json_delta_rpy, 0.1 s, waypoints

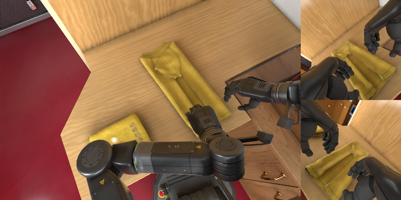R 347 -158 930, -2 14 -99, 86 50 6, 36, tips 15 21 124, 21 72 126, 4 72 125, -13 73 121, -28 75 109. L 320 -36 931, 4 -14 -99, -100 7 -5, 36, tips 15 -21 124, 21 -73 125, 4 -72 125, -12 -73 122, -28 -75 109. Base. Camera 245 159 1532, 33 -8 -94, -33 -94 -3

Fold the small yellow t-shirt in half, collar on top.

{"right": {"position": {"x": 0.7, "y": -0.6, "z": -33.4}, "thumb": {"thumb_x": 0.1, "thumb_y": -0.3, "thumb_z": 0.1}, "index": {"index_x": 0.0, "index_y": 0.2, "index_z": 0.0}, "middle": {"middle_x": 0.0, "middle_y": 0.0, "middle_z": 0.5}, "ring": {"ring_x": 0.0, "ring_y": -0.1, "ring_z": 0.0}, "little": {"little_x": 0.1, "little_y": -0.7, "little_z": 0.0}}, "left": {"position": {"x": 0.1, "y": 0.4, "z": -33.6}, "grip": 0.37, "thumb": {"thumb_x": 0.2, "thumb_y": -0.3, "thumb_z": 0.0}, "index": {"index_x": 0.0, "index_y": -0.1, "index_z": 0.0}, "middle": {"middle_x": 0.0, "middle_y": -0.1, "middle_z": 0.0}, "ring": {"ring_x": 0.0, "ring_y": -0.1, "ring_z": 0.0}, "little": {"little_x": 0.0, "little_y": -0.2, "little_z": 0.0}}}
